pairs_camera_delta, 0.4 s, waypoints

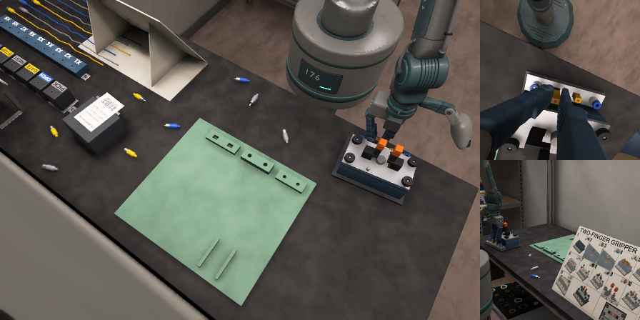R 371 -52 880, 4 51 86, 89 37 -27, 13. Base. Camera 810, -1 -49 -87

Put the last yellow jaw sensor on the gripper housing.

position x=+0 y=+4 z=+9 rotation rx=-0.1 ry=-0.5 rz=+0.3 grip=-5
